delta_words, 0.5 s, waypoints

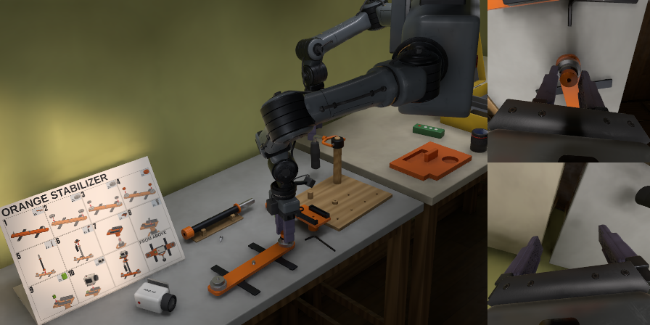R 189 945 2053, 0 100 0, -30 0 -96, 94. L 54 998 1504, 0 100 0, 39 0 -92, 35. Base. Camera 1049, -3 46 89, 100 6 0

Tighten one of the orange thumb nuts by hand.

L away 1 ccw 34 close 2 B500500500
